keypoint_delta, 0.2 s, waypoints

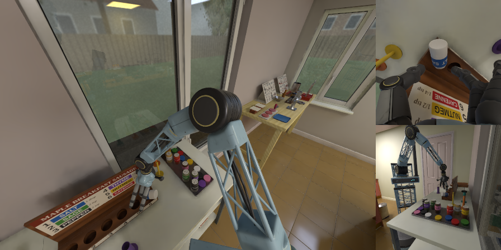R -257 780 426, -15 99 0, -23 -3 -97, 63, tips 0 -45 176, 30 124 157, 0 42 178, -30 124 157. Base. Camera 929, 0 57 82, 100 0 0

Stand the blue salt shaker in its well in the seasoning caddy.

R497523498499501499521501486t500500500i500500500m500500500r500500500 B500500500
